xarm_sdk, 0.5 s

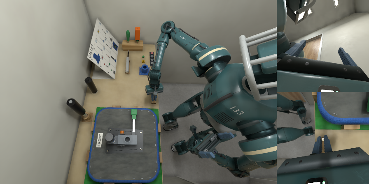R 314 -224 97, 4 35 -93, 99 -10 1, 10. L 226 156 421, -6 11 99, 95 31 2, 110. Base. Camera 559 105 964, -16 -43 -89, -95 30 3
right.set_servo_cartesian([313.6, -223.6, 96.8, 179.7, -20.8, 84.3])
right.set_gripper_position(74)
left.set_servo_cartesian([226.0, 156.2, 420.7, 1.4, -6.8, -71.9])
left.set_gripper_position(850)
base.move(0.0, 0.0, 0.0)

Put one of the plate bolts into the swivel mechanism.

right.set_servo_cartesian([389.4, -127.7, 141.6, 180.3, -20.7, 77.3])
right.set_gripper_position(0)
left.set_servo_cartesian([226.1, 156.4, 420.7, 1.4, -6.8, -71.9])
